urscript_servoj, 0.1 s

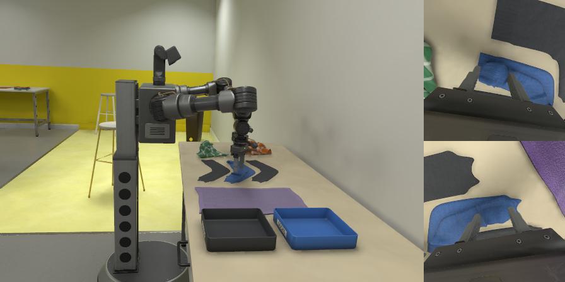R joints 104 31 -113 121 -70 2 34, 448 -212 883, 0 0 -100, -59 -81 0, 60. L joints 102 7 -113 95 -68 10 16, 512 68 882, 0 0 -100, 31 -95 0, 60. Torso joints 692. Base. Camera 57 -1819 1385, 15 96 -22, 99 -14 5
servoj([1.8083, 0.5375, -1.9755, 2.1032, -1.2256, 0.0373, 0.5849]) # right
rq_move(116) # right
servoj([1.7863, 0.1293, -1.9666, 1.6644, -1.1834, 0.1794, 0.2712]) # left
rq_move(115) # left
set_torso([0.692])
set_base([0.000, 0.000, 0.0000])

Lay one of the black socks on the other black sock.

servoj([1.7999, 0.5208, -1.9792, 1.9992, -1.2224, 0.0619, 0.5030]) # right
servoj([1.7943, 0.1151, -2.0070, 1.5748, -1.1572, 0.2197, 0.2008]) # left
set_torso([0.693])
